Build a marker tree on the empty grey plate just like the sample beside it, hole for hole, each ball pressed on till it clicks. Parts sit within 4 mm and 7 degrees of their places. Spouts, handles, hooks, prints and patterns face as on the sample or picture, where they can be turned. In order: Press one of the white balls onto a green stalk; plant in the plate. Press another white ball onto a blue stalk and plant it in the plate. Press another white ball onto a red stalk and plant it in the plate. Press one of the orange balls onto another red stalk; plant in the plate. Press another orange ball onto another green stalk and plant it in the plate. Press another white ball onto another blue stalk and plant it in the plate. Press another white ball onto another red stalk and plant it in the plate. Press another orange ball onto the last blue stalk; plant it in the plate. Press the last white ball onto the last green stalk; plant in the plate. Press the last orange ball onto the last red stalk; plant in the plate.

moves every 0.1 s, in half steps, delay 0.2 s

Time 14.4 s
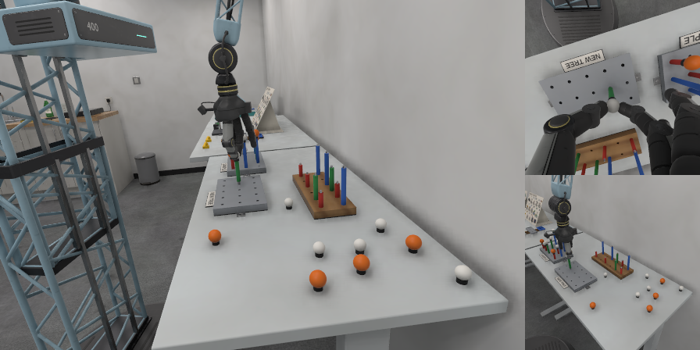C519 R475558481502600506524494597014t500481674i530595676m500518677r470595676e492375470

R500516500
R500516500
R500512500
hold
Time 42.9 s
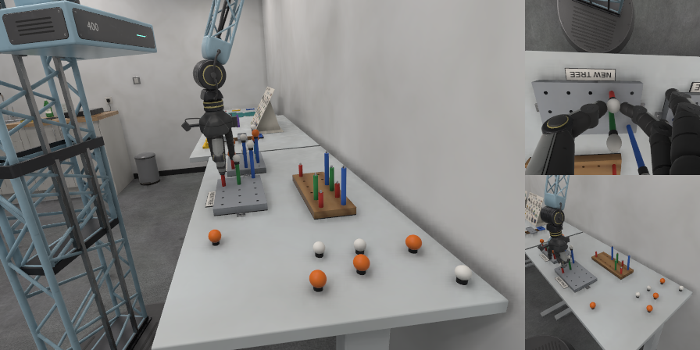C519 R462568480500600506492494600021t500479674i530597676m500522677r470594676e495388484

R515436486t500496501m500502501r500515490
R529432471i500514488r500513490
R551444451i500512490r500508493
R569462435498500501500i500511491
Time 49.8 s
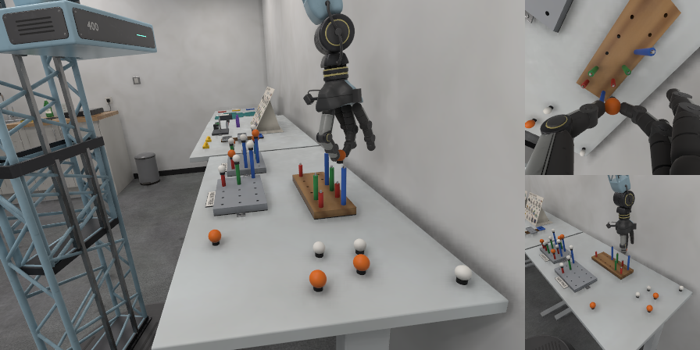C519 R547554440505600494578500563020t500477674i530598675m500520676r470594676e496378449

R498526501
hold
hold
hold
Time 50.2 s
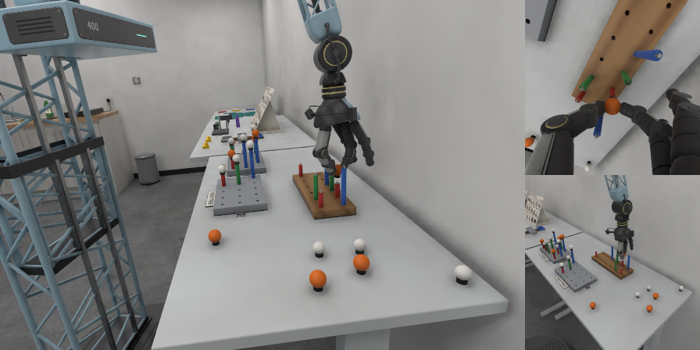C519 R546563442504600494582500557020t500477674i530598675m500520676r470594676e500387453

R500506500500502500500
R500512500
R500514500500500500500
R500514500
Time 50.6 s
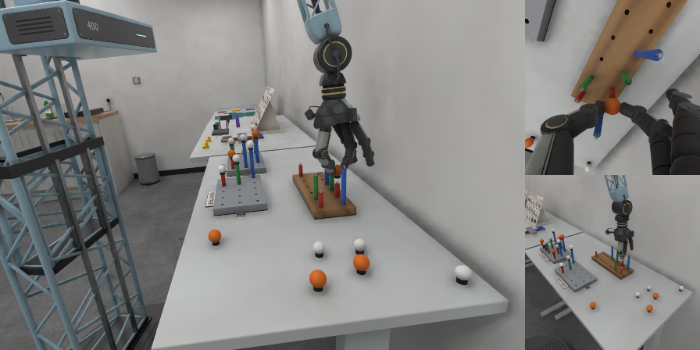C519 R546564442504600494583500556020t500477674i530598675m500520676r470594676e500387453

R500512500
R500510500
R500506500
hold
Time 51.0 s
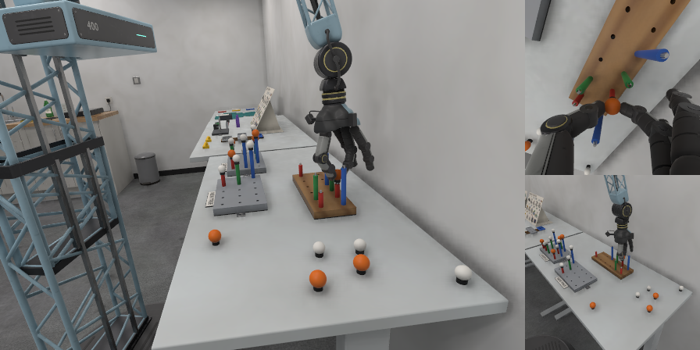C519 R546567442504600494583500556020t500477674i530598675m500520676r470594676e501390453

hold
R499504498
R499510498
R500514500
R500518500
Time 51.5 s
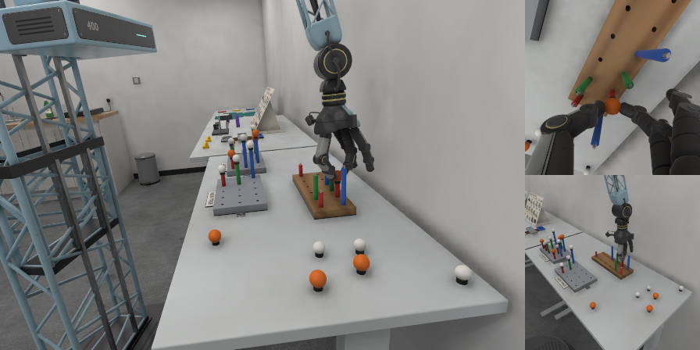C519 R546567442504600494583500556020t500477674i530598675m500521676r470594676e501391452

R498524501
R498528501
hold
hold
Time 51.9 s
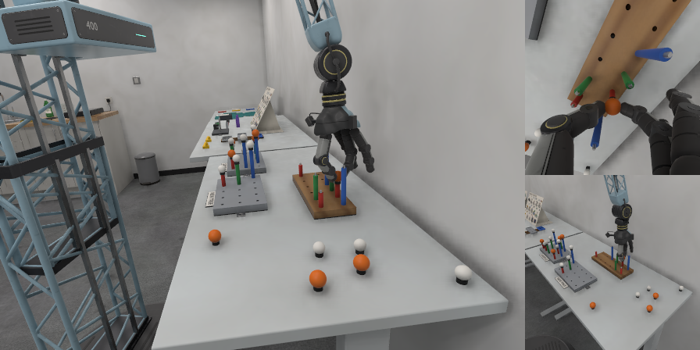C519 R546568442504600494583500556020t500478674i530598675m500521676r470594676e502391452

R500504500
R498478501
R498438499500508500500e478446512
R492402500500516500500
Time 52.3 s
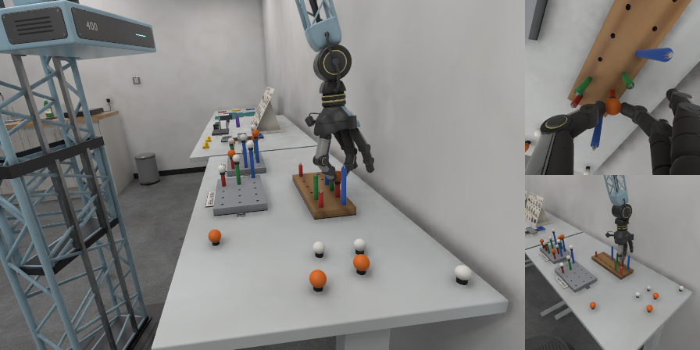C519 R546568442504600494583500556020t500478674i530598675m500521676r470594676e502391452

R480394501500524500500
R467408501501530502500
R450430499501530502500
R432452502501530502500
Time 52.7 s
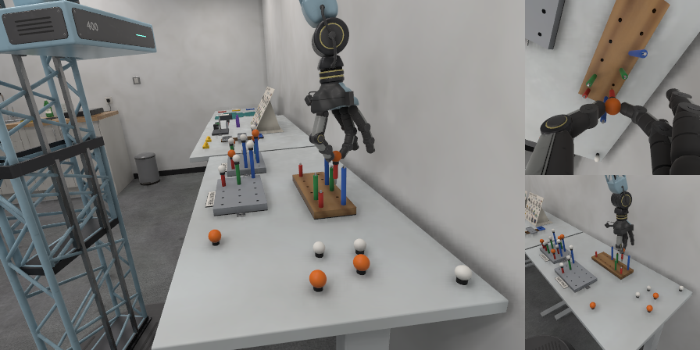C519 R544551442504600494588499547020t500477674i530598675m500521676r470594676e495376455

R415478500499532502500
R405498501499536502500
R403518502500538500500
R405528501500538500500
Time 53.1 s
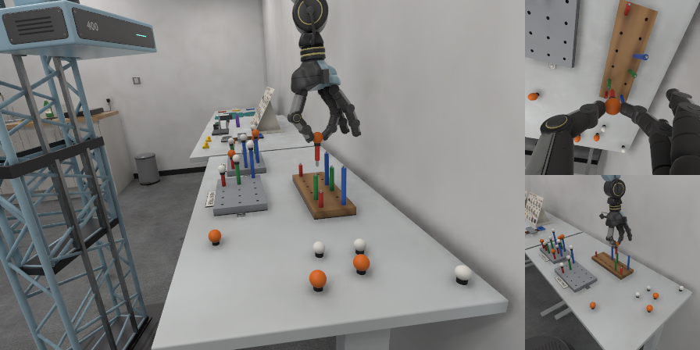C519 R530540442502600493597500526020t500477674i530598675m500521676r470594676e487364458

R404532499501536502500
R405534501501536502500
R405536501501538502500
R403536502501538502500
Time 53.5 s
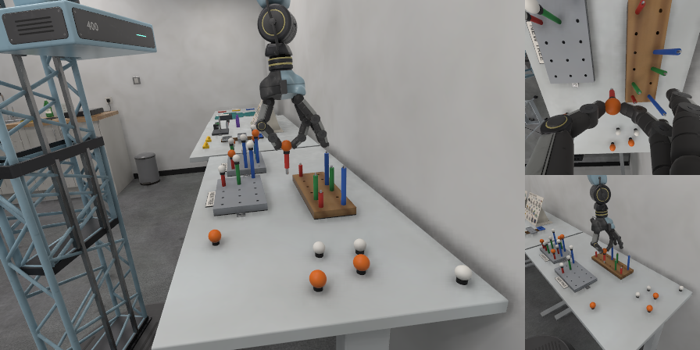C519 R510545443501600493600499498020t500477674i530598675m500521676r470594676e487363458

R401536500501536502500
R399536501501536502500
R399536501501534502500
R405534501500530500500
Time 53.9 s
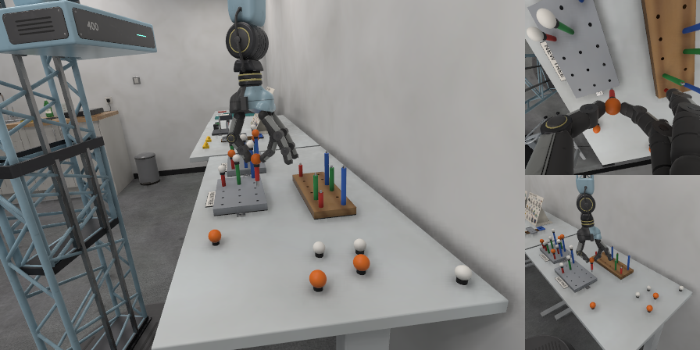C519 R489553443498600493595500470020t500477674i530598675m500521676r470594676e491368451

R424528502500522500500e519550426
R444520501502514501500e513540441
R471510500502508501500e506522469
Re501508489
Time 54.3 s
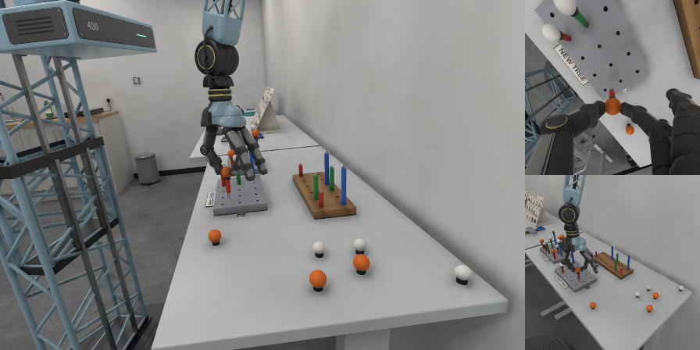C519 R469560443497600493587500450020t500477674i530598675m500521676r470594676e496378436

R501500502500500500500
hold
hold
hold
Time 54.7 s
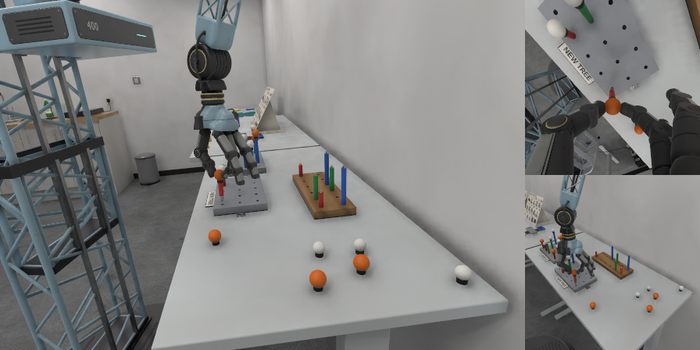C519 R466561443496600494585500447020t500477674i530598675m500521676r470594676e497381432

R498504499498500499500
R494508500496500495500
R494510500496500495500
R498510499
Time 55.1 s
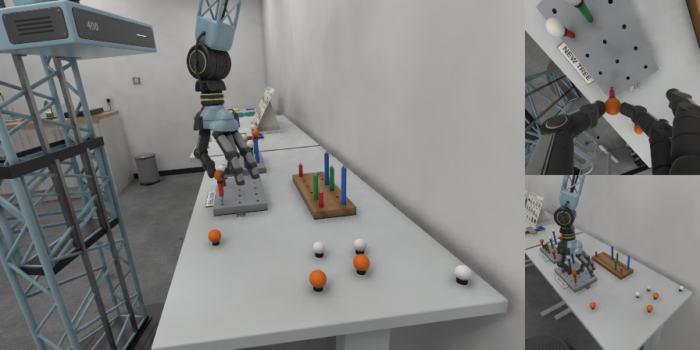C519 R465562443497600493585499447020t500477674i530598675m500521676r470594676e497381433

R499510498
R500510500
R500510500
R500510500
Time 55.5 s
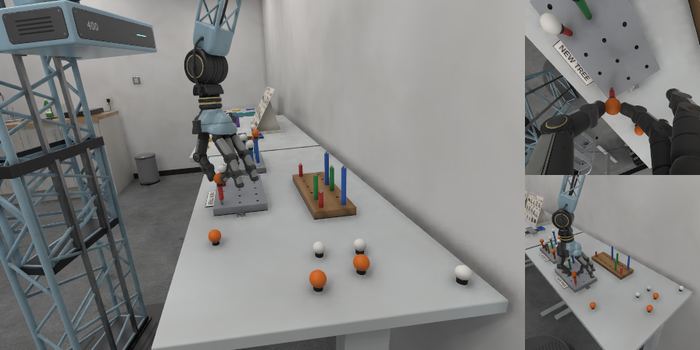C519 R465564443499600492585497447020t500477674i530598675m500521676r470594676e498385432

R500512500
R500512500
R500514500
R500514500
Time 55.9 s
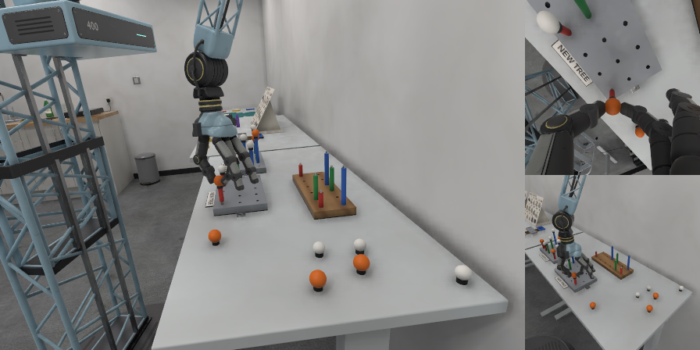C519 R465566443499600492585497447020t500478674i530598675m500521676r470594676e499387432

R500516500
R500516500
R499514498
hold
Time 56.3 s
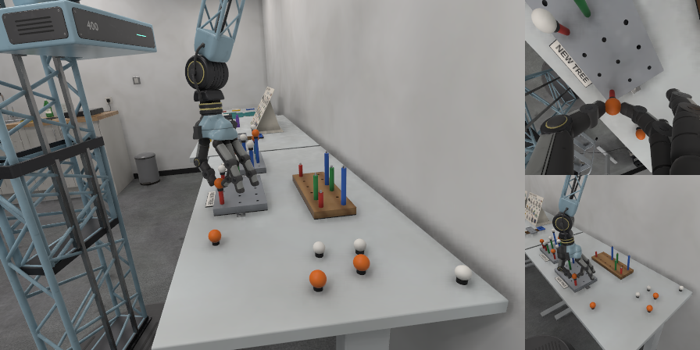C519 R465568443499600492585497447020t500478674i530598675m500521676r470594676e500389431

hold
R500504500t500529487i500499500m500455475
R500502500t500512496m500481493
R500502500t500499500i500501500m500499500
Ri500501500m500500501
Rt500499500m500500499
R500500500m500500499
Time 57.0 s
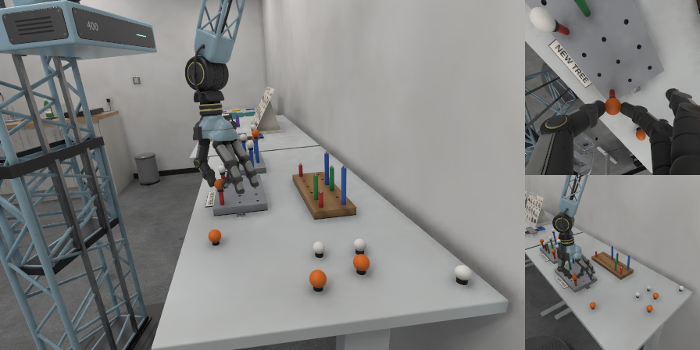C519 R465568443499600492585497447024t500476674i530598675m500523677r470594676e500390431

R500494500t500498500m500501499
R499488498t500494500i500507496m500505500r500509496
R499472498t500492501i500515491m500507501r500519489
R503460495i500516490m500506501r500520489
R514458482t500497501i500515490m500503501r500519488
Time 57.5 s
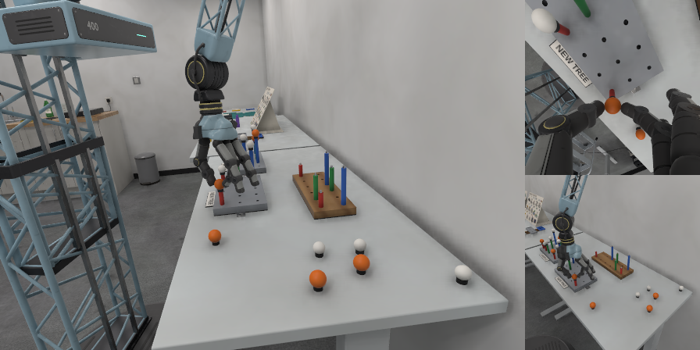C519 R465567443499600492585497447028t500474674i530599675m500525677r470595676e500388431

R524466460500498500500t500499501i500513490r500513491
R538482436i500510492r500509493
R550496418502498499500i500507494
R556508410504496499500r500503497
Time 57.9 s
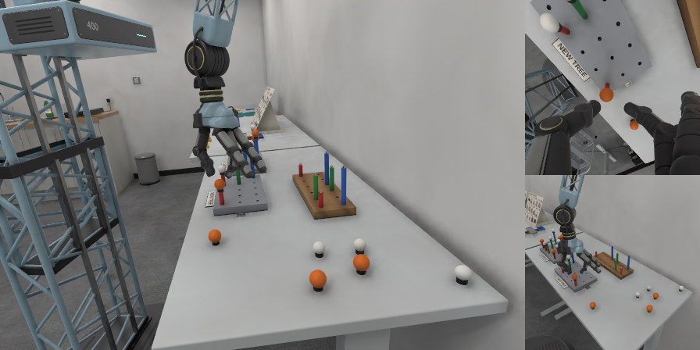C519 R468559439499600492585497448039t500468675i530617663m500530678r470619662e495378431

R558514408
R558518408502498499500i500501499r500503497
R559518411502496499500r500504496
R556520410502496499500
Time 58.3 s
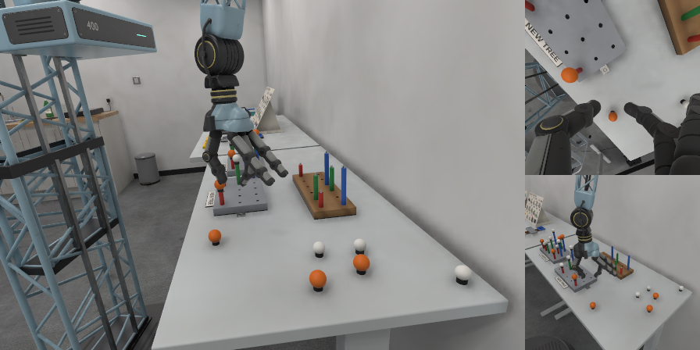C519 R479560421499600494586498450039t500468676i530624658m500530678r470622660e491375418

R554520411502496499500
R556520408502496499500r500503497
R558520410
R556520410502498499500
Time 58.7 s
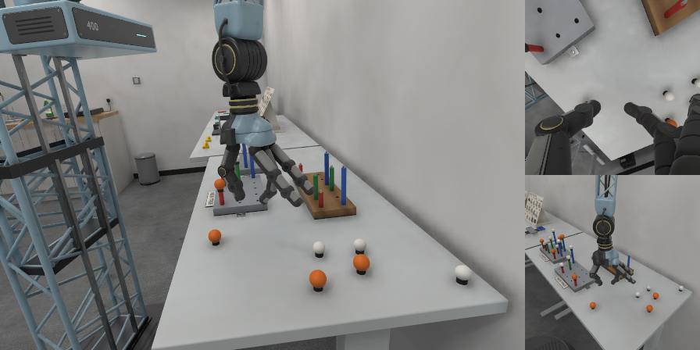C519 R491564401499600496588499452039t500468676i530625657m500530678r470622660e489379407

R556520410504496499500
R556520410r500503497
R554520411501498498500
R555518414501498498500
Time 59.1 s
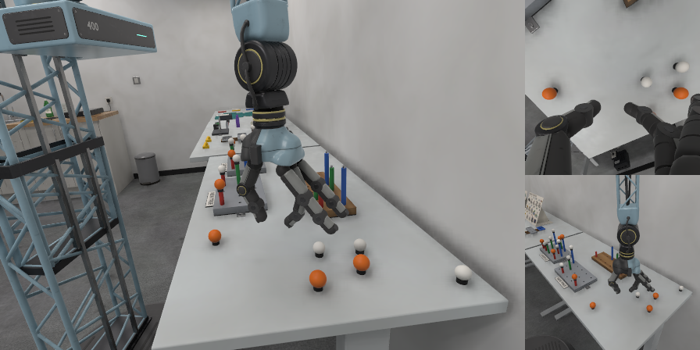C519 R503568382499600498589500454039t500468676i530625657m500530678r470621661e488385397

R551518420501496498500r500503497
R540514435
R529510455r500503497
R515504477r500503497
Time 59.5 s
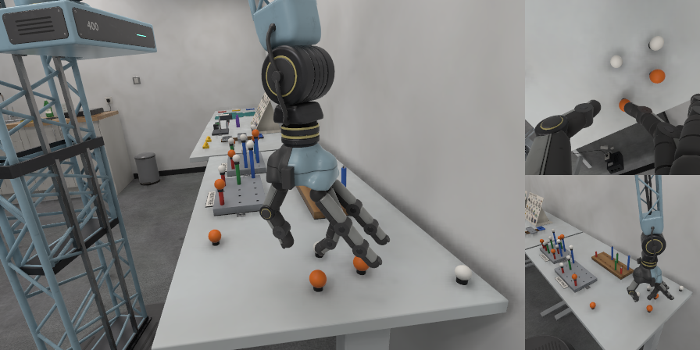C519 R515572364499600500590501456039t500468676i530625657m500530678r470619662e486393387

R504502493r500503497
Rr500503497
hold
Rr500505496
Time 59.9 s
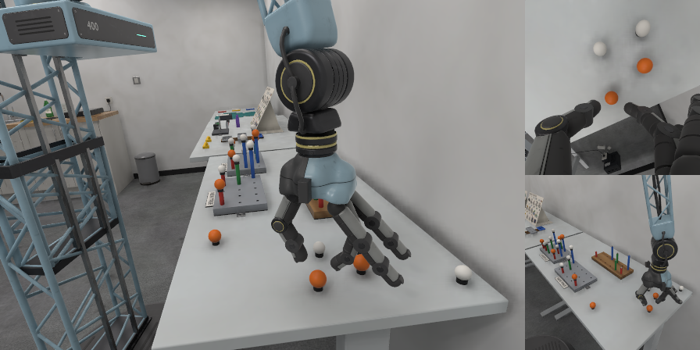C519 R518574357500600500590500456039t500468676i530625657m500530678r470617664e486397385

hold
R498504501r500509492
R496514501t500506499i500498502m500490498r500505496
R496524501t500501500i500500499m500499500r500504496
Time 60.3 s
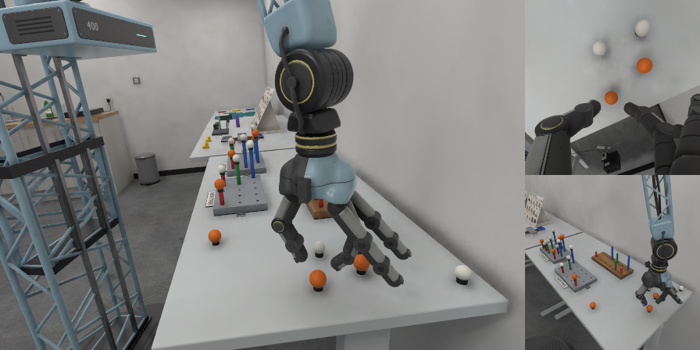C519 R519574357500600500590500456039t500468676i530625657m500530678r470618663e486397385

R498530501t500505499i500499501m500493498r500503497
R498530501t500499500i500500499m500503501
R500526500i500504497
R500516500i500503497
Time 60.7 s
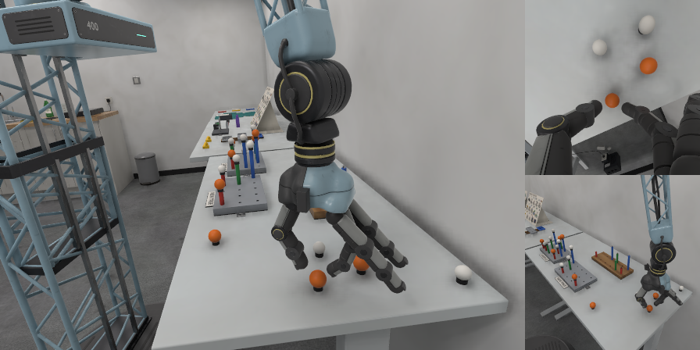C519 R518578357500600500590500456032t500470675i530622659m500526677r470623658e487400384

R498510501
R500504500i500501499
R500502500
hold
